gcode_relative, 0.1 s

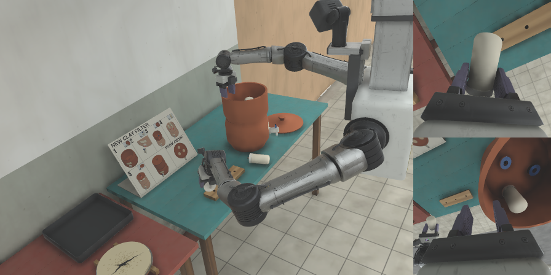R 715 -248 357, 0 1 -100, -34 -94 0, 42. L 623 201 162, 42 -21 -88, -70 -69 -17, 50. Base. Camera -40 1189 1086, 46 -72 -51, -88 -46 -14

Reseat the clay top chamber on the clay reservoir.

T1 G91 G1 X0.6 Y-0.5 Z-7.1
T2 G91 G1 X0.0 Y0.0 Z0.0 A0.0 B0.0 C0.0 S41.8
